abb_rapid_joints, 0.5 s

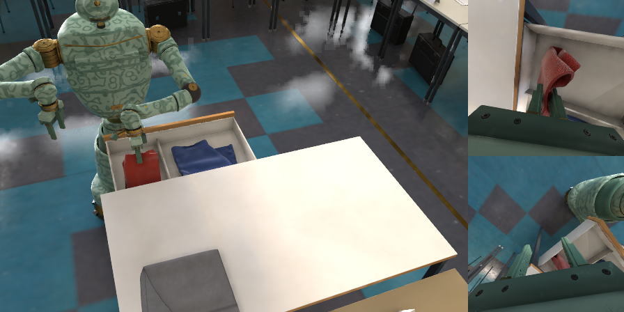R joints 94 61 -76 127 135 -123 -132, 404 -252 993, 2 0 -100, -87 50 -2, 60. L joints 76 19 -82 99 86 -109 21, 511 43 850, 29 0 -96, -96 2 -29, 14. Torso joints 284. Base. Camera 1845 -30 2150, -67 25 -70, 32 95 4
T_ROB_R: MoveAbsJ [94.3,60.6,-75.9,126.6,135.1,-122.6,-131.9], vmax, fine, tool0;
T_ROB_R: g_MoveTo 60.0;
T_ROB_L: MoveAbsJ [75.5,19.2,-81.5,98.9,86.0,-109.1,21.0], vmax, fine, tool0;
T_ROB_L: g_MoveTo 13.7;
Set_torso [284.0];
Set_base [0.0,0.0,0.0];

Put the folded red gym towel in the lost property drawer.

T_ROB_L: MoveAbsJ [70.3,20.8,-85.4,104.7,79.0,-107.8,26.3], vmax, fine, tool0;
T_ROB_L: g_MoveTo 7.3;
Set_base [0.0,-0.2,0.0];
